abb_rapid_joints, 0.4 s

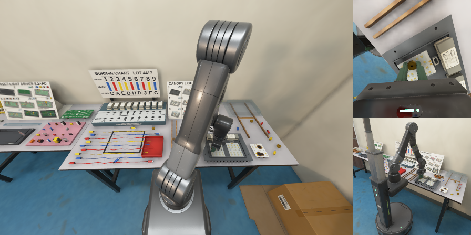R joints 33 34 119 0 26 81, 293 -230 60, 0 0 -100, 91 -40 0, 22. Torso joints 465. Base. Head 0 45. Camera -88 -2 709, 71 0 -71, 0 -100 0
MoveAbsJ [33.1,34.4,118.9,-0.3,26.4,81.0], vmax, fine, tool0;
g_MoveTo 22.3;
Set_torso [465.0];
Set_base [0.0,0.0,0.0];
Set_head [-0.1,44.9];

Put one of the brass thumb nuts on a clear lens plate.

MoveAbsJ [33.1,34.5,118.9,0.0,26.3,131.9], vmax, fine, tool0;
g_MoveTo 13.3;
Set_base [0.1,0.1,0.0];
